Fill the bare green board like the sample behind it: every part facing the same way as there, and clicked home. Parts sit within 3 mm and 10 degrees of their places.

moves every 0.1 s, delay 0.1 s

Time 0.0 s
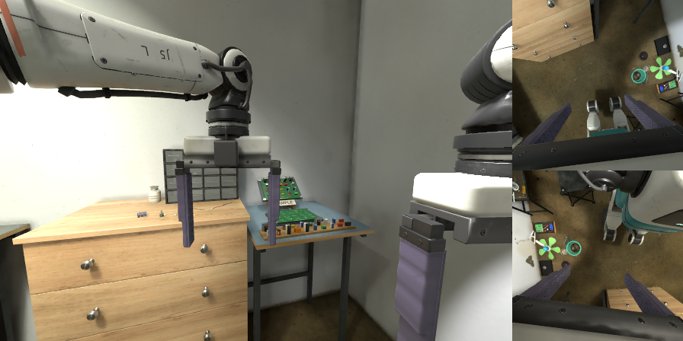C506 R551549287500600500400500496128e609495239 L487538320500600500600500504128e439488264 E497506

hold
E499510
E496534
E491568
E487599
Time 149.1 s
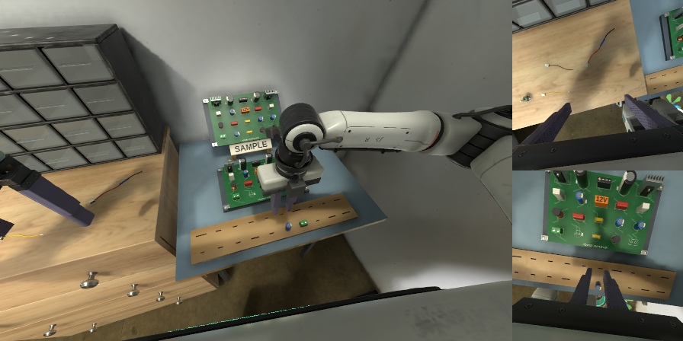C549 R516608305500600501596500527028e592544304 L401577283500600500599500514128e361535225 E492549

R510504479
R505503488
hold
hold
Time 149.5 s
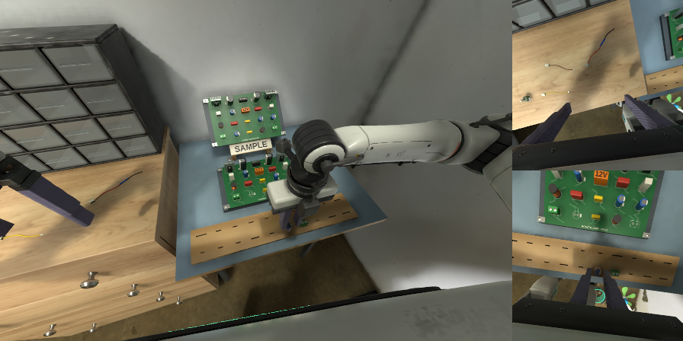C549 R519609299500600501596500527028e594545303 L401577283500600500599500514128e361535225 E492549

hold
R500507500
R500514500
R500516500
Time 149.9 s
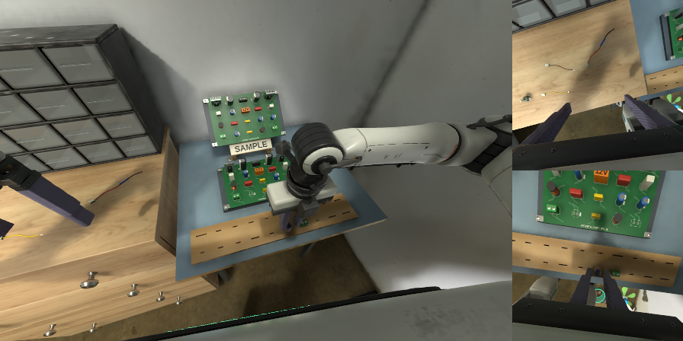C549 R519613299500600500596500527028e594547303 L401577283500600500599500514128e361534225 E492549

R500514501500500500472
R500508500
R500503500
hold
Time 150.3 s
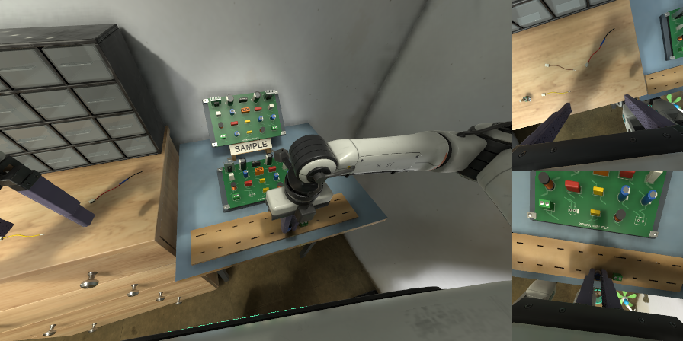C549 R519616299500600500596500527015e594549302 L401577283500600500599500514128e361535225 E492549

hold
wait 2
R500494500
R499488501
R492485509
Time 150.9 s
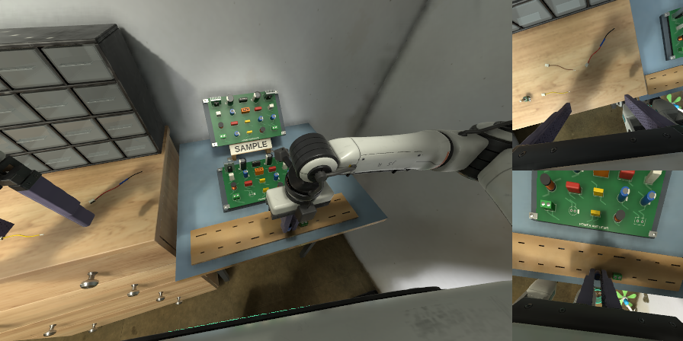C549 R519614299500600500596500527015e594548302 L401577283500600500599500514128e361534225 E492549

R483487518
R474492526
R468496532e470495513
R466499535e468496512
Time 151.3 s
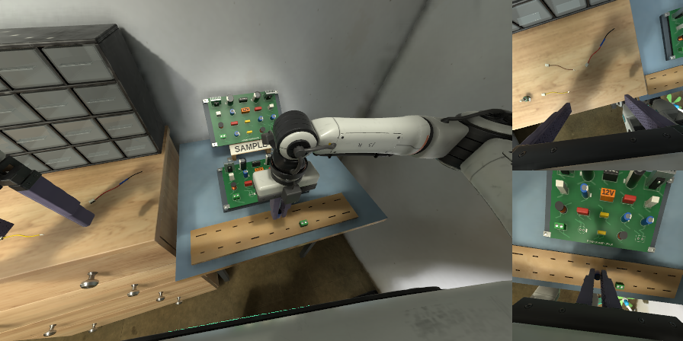C549 R509610309501600499596500527015e583546307 L401577283500600500599500514128e361535225 E492549

R467501535e468498510
R471502531
R476502525
R483504518
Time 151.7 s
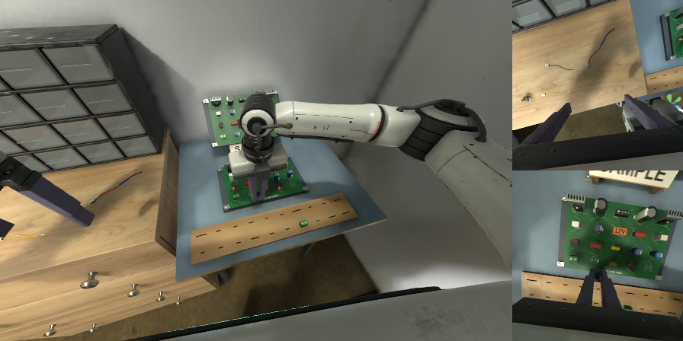C549 R496611322501600499596500527015e570545311 L401577283500600500599500514128e361535225 E492549

R490504511
R496503505
R499501502
hold
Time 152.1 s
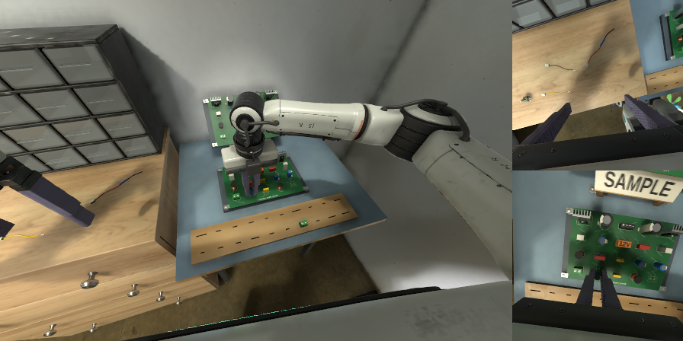C549 R493612326500600500596500527015e567545311 L401577283500600500599500514128e361535225 E492549

hold
R500502500
R500503500
R500505500
R500505500
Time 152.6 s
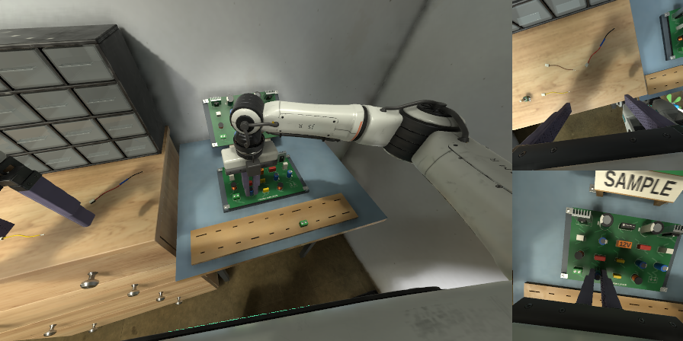C549 R493613326500600500596500527015e567546311 L401577283500600500599500514128e361535225 E492549

R500504500
hold
hold
R500507500
R500512500
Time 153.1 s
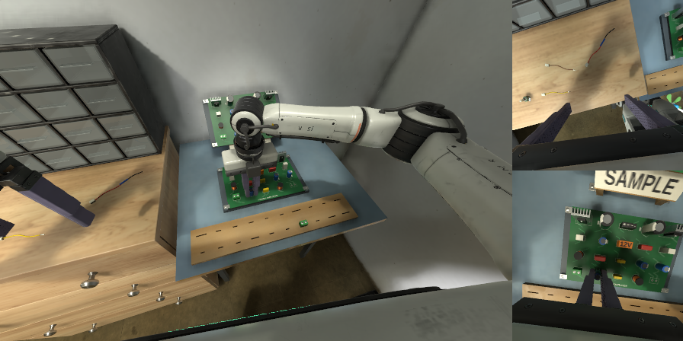C549 R493614326500600500596500527015e567546312 L401577283500600500599500514128e361535225 E492549

R500513500
R500511500
R500505500
R500499500
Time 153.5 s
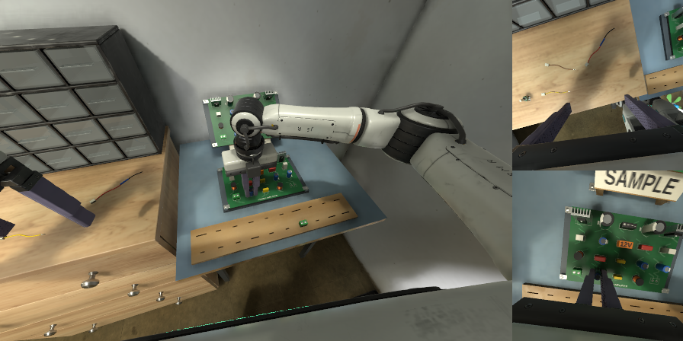C549 R493614326500600500596500527015e567547312 L401577283500600500599500514128e361535225 E492549

R500498500
hold
R500497500
hold
R500497500500500500511
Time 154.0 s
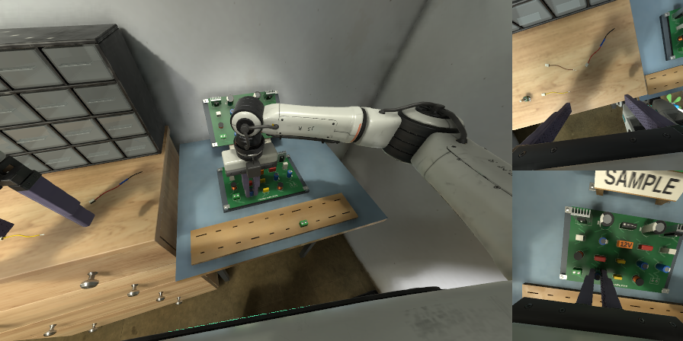C549 R493614326500600500596500527015e567546311 L401577283500600500599500514128e361534225 E492549

hold
hold
hold
R501500499
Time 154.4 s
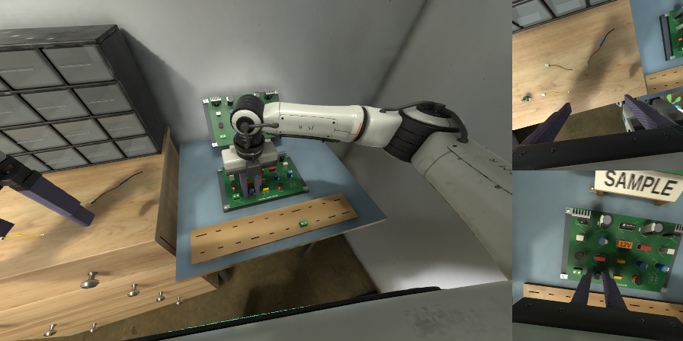C549 R493613326500600500596500527026e567546311 L401577283500600500599500514128e361535225 E492549

R501493499
R503484498
R514478491
R527478483500500500506
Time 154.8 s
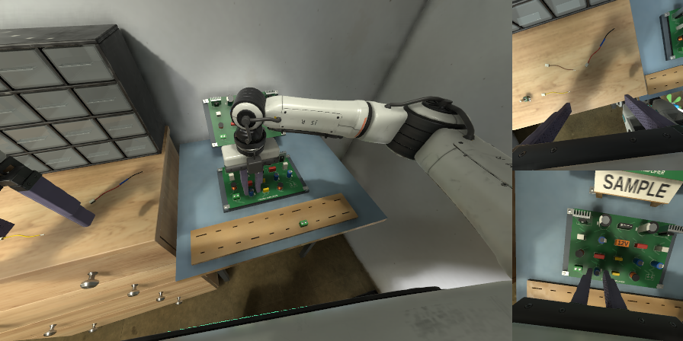C549 R496607324500600500596500526026e570543311 L402577283500600500599500514128e361535225 E492549

R538485476
R544496472
R547504470
R546510469
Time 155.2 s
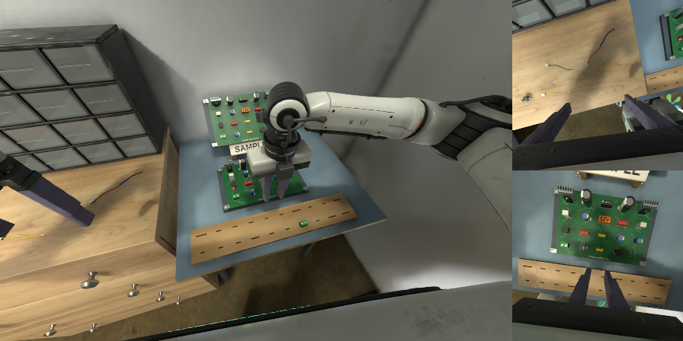C549 R514604313499600501596500527032e589542306 L401577283500600500599500514128e361535225 E492549

R542514472
R536516477
R524515484
R513513491
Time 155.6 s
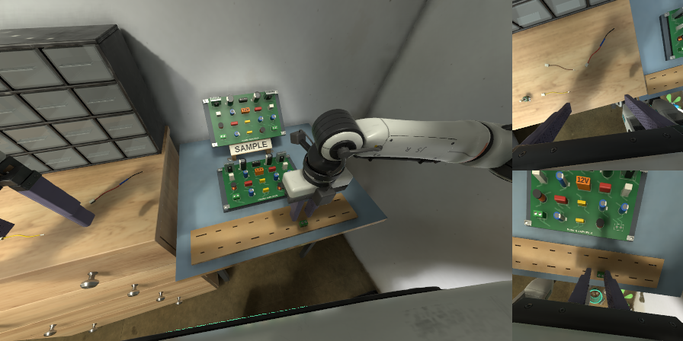C549 R529610303499600501596500527032e604545296 L401577283500600500599500514128e361535225 E492549

R505508496
hold
hold
hold
R501504501
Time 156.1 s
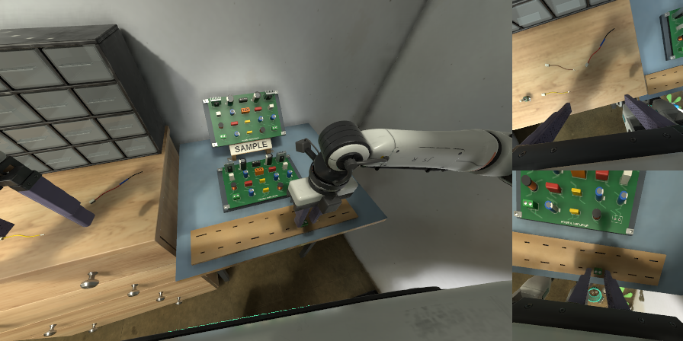C549 R531612302500600500596500527032e605546295 L401577283500600500599500514128e361535225 E492549

R501509501
R500511501
R500509500500500500469
R500506500
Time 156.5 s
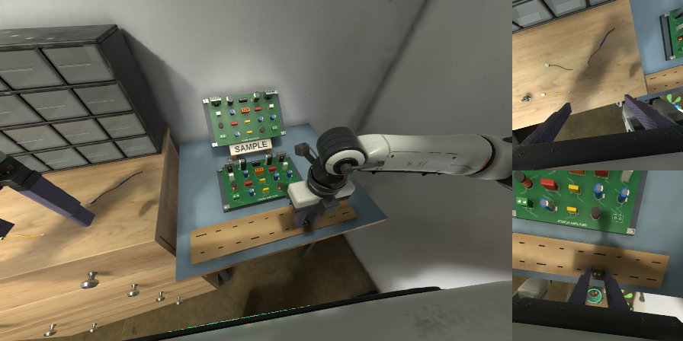C549 R531616302500600500596500527032e606548295 L401577283500600500599500514128e361535225 E492549

hold
hold
hold
hold
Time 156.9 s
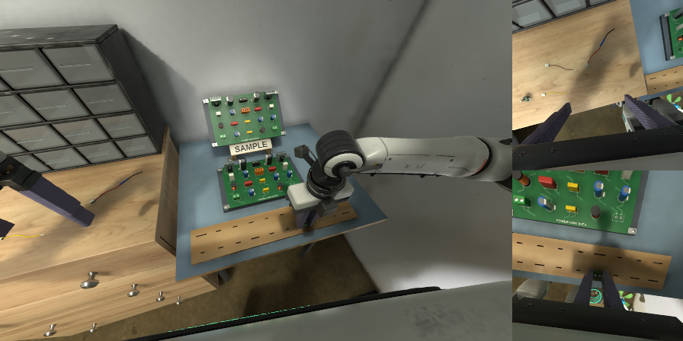C549 R531617302500600500596500527020e606548295 L401577283500600500599500514128e361535225 E492549

R500500500
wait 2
R500492500
R500485503
R498484517e498490504
R497488533e493490507
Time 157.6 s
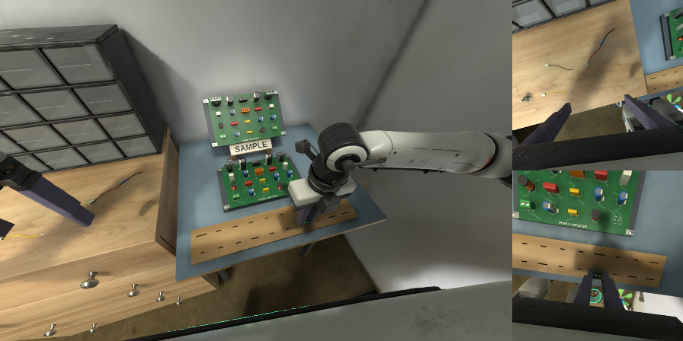C549 R530612305500600500596500527020e605545296 L401577283500600500599500514128e361535225 E492549

R496494546
R496499552
R497501549
R497503543
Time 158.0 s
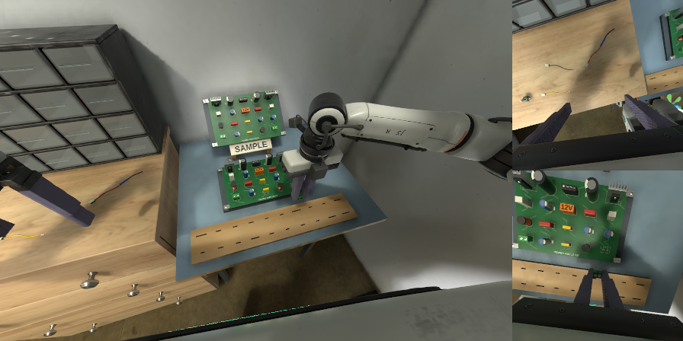C549 R529610326500600499596500527020e599544300 L401577283500600500599500514128e361535225 E492549

R497504531
R498504519
R500503509
hold
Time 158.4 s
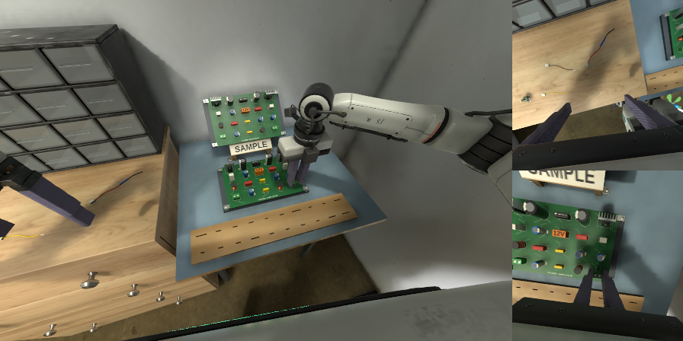C549 R528612335500600500596500527020e595545302 L401577283500600500599500514128e361535225 E492549

hold
hold
R499502500
R499504500
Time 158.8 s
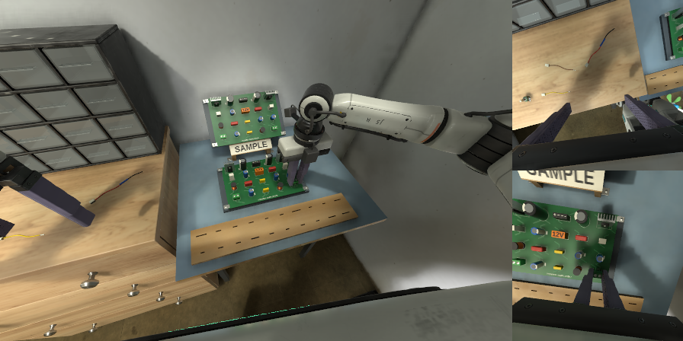C549 R528612335500600500596500527020e595545302 L401577283500600500599500514128e361535225 E492549

R500506499
R500506499
hold
R500501500
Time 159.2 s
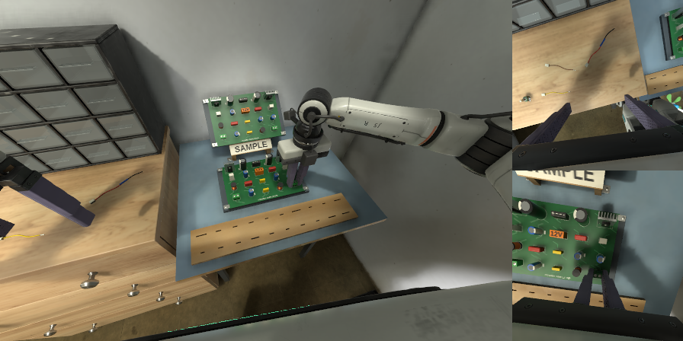C549 R528614335500600500596500527020e595546302 L401577283500600500599500514128e361535225 E492549

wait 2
R500507500
R500512500
R500513500
R500511500
R500505500
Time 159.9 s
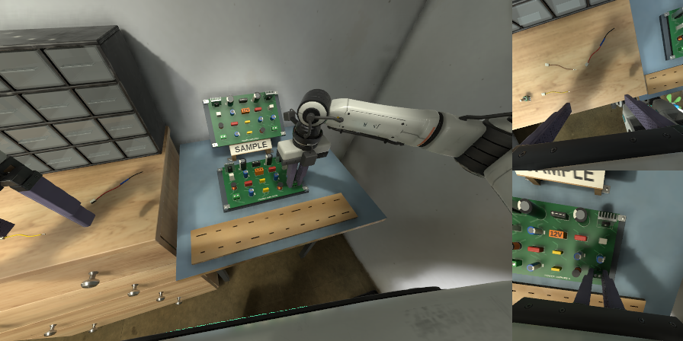C549 R528614336500600501596500527020e595546303 L401577284500600500599500514128e361535226 E492549

R500499500
R500498500
hold
hold
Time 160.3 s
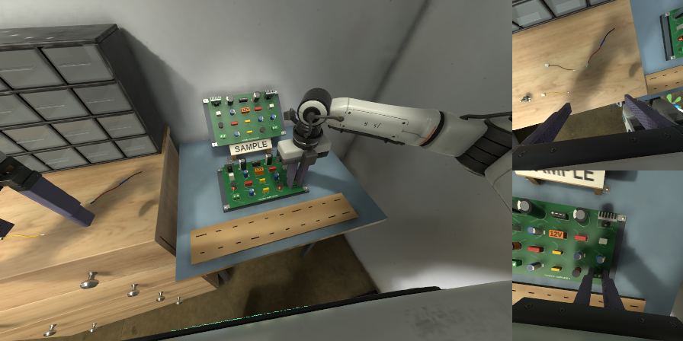C549 R528614335500600500596500527020e595546302 L401577283500600500599500514128e361535225 E492549

hold
R500497500500500500510
hold
hold
R500499499
